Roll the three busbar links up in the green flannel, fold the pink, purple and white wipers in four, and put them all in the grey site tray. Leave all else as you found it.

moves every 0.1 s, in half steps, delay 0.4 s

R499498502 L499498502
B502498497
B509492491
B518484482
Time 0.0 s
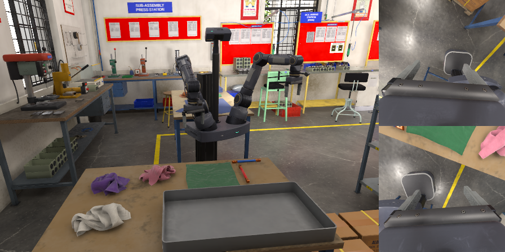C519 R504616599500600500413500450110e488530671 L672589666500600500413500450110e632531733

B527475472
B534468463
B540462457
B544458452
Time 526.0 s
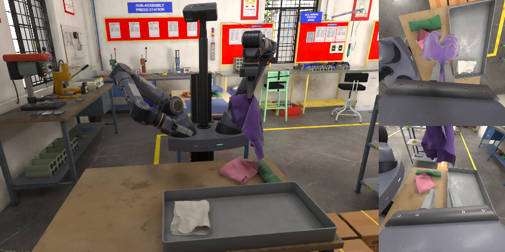C519 R502591498589544512520486403035e417533555 L564556510500600500488501401008e597507581

R510492516512504481500 L484496502500486500500
R510492514511504485500 L488498501500488500500
R509494510507504488500 L492498500500492500500
R506496507504502493500 L496498501500494500500
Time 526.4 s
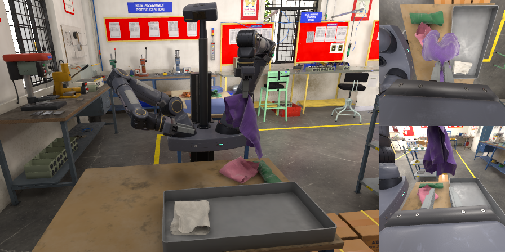C519 R504589501595527512514493401035e412539555 L559556509500600500501500400008e595508578

R503498505
hold
hold
hold
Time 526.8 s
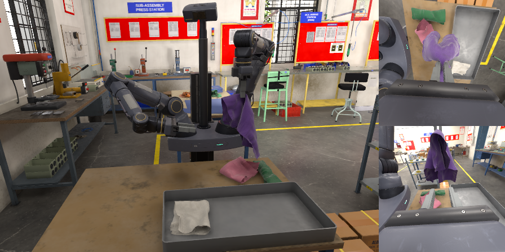C519 R506588504598515510511500401035e409544555 L556555509500600500510500400008e594508577

hold
R505500503 L503498503
hold
hold
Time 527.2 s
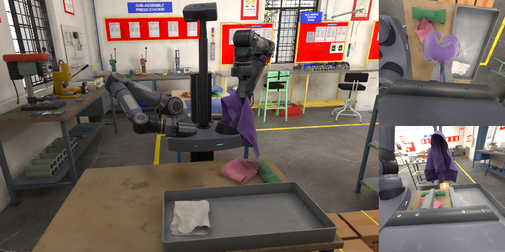C519 R506588504598514511511500401035e408544555 L556555509500600500511500401008e593508577

hold
hold
hold
R502498501
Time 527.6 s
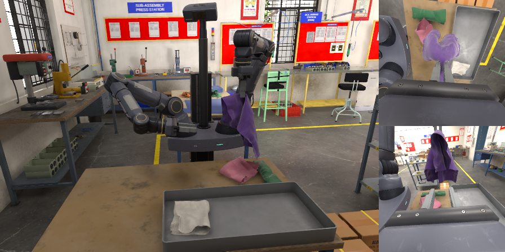C519 R506588504598514511511500401035e409544555 L556555509500600500511500401008e594508577

R508498500500498498500
R516496498500494498500
R527494493501490498500
R538492489501486496500
R548492486502482493500
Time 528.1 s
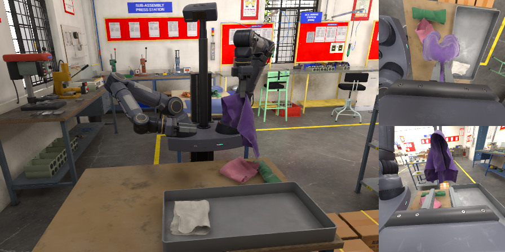C519 R507588504598514511511500401035e409544555 L556555509500600500511500401008e594508577

R556492484502480493500
R560490483502480493500
R564490482502478493500
R561490481502478493500
